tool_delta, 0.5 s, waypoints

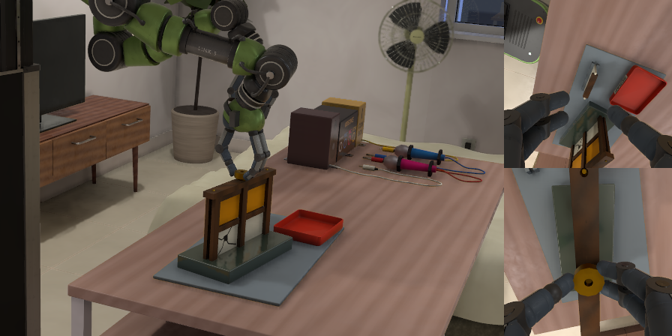R 11 497 1669, 3 100 -1, 87 -3 -49, 21, tips 0 -21 144, 12 17 145, -12 19 145. L 26 436 1984, -2 98 -21, 99 0 -11, 39, tips 0 29 146, 12 -27 147, -12 -27 147. Base. Camera 700, 2 28 96, 100 -6 0

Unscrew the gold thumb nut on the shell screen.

R498501499500504355485t500517493i500490496m500487495 L500501500500500500501t500501500i500500500m500500500 B500500500
